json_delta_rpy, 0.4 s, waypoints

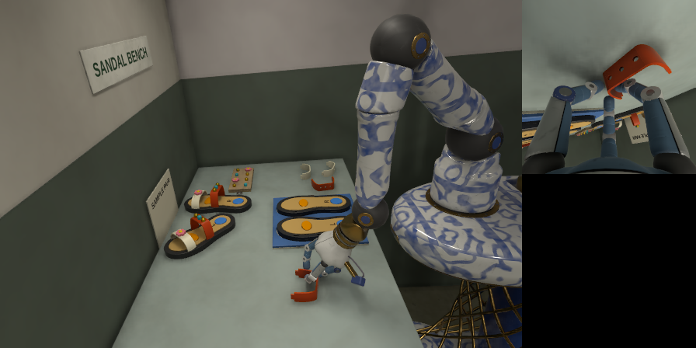R 440 82 24, 48 -23 -85, 88 14 46, 20, tips 0 -18 147, 15 9 147, -16 9 147. Base. Camera 488 747 638, 8 -89 -44, -100 -4 -9

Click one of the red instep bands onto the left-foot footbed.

{"arm": {"position": {"x": 0.0, "y": 0.0, "z": 0.2}, "grip": 0.00, "thumb": {"thumb_x": 0.0, "thumb_y": 10.3, "thumb_z": 0.0}, "index": {"index_x": -8.4, "index_y": -5.0, "index_z": 0.3}, "middle": {"middle_x": 8.2, "middle_y": -5.0, "middle_z": 0.1}}, "base": {"forward": 0.1, "left": 0.0, "turn_left": 0.0}}
